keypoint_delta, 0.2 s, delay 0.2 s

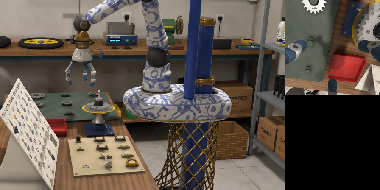R -249 501 1888, 0 100 0, -9 0 -100, 96, tips 0 -56 147, 48 28 147, -49 28 147. Base. Camera 689, 1 28 96, 100 -4 0

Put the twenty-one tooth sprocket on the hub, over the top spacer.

R438530570503500505494501497t500500500i500500500m500500500 B500500500
